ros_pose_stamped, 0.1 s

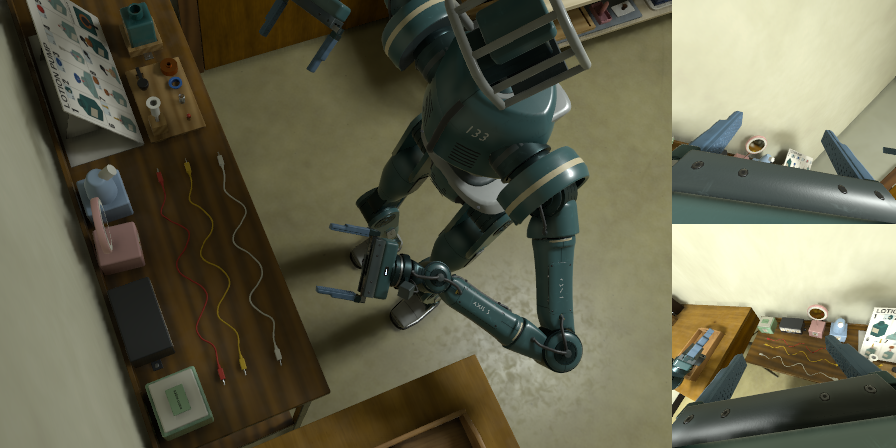R 376 -237 617, 77 27 -58, 27 -96 -7, 110. L 497 118 475, 78 -59 20, -60 -63 48, 110. Base. Camera 852 444 1811, -28 -26 -92, -84 54 10
right_pose: {position: {x: 0.3755, y: -0.2371, z: 0.6174}, orientation: {x: -0.882, y: -0.107, z: -0.449, w: 0.096}}
right_gripper: {position: 0.1100}
left_pose: {position: {x: 0.4974, y: 0.1182, z: 0.4753}, orientation: {x: 0.632, y: -0.043, z: 0.646, w: 0.426}}
left_gripper: {position: 0.1100}
base: {forward: 0.0000, left: 0.0000, turn_left: 0.000}

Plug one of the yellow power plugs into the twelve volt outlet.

right_pose: {position: {x: 0.3757, y: -0.2371, z: 0.6178}, orientation: {x: -0.882, y: -0.107, z: -0.449, w: 0.096}}
left_pose: {position: {x: 0.5100, y: 0.1299, z: 0.4127}, orientation: {x: 0.720, y: -0.005, z: 0.611, w: 0.329}}
